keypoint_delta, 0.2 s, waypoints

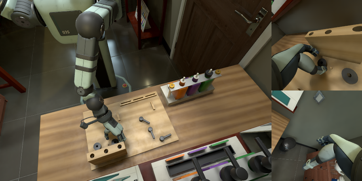R -630 297 292, 1 100 -1, -22 0 -98, 81, tips 13 -10 103, 18 89 104, 3 90 105, -11 90 102. L -122 700 181, -15 92 -36, -93 0 38, 48, tips 13 -9 104, 19 -70 105, 5 -70 105, -8 -34 55. Base. Camera 1536, -3 84 54, 100 3 0

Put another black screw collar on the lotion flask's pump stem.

R500500500500500500500500500 L501500501497499501505499497t500500500i500500500m500500500r500500499 B500500500
